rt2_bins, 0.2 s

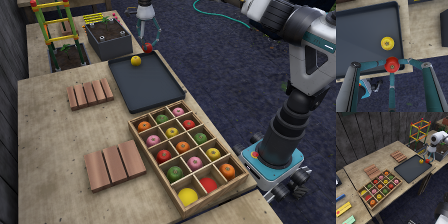R 423 -629 96, 0 0 -100, -74 -67 0, 41, tips 0 -27 199, 24 14 199, -23 14 199. Base. Camera 927 348 736, -38 -59 -71, -84 54 1

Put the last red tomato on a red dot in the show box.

0 137 164 133 128 128 116 217 128 128 128 128 128 128 128 128 128 128 128 128
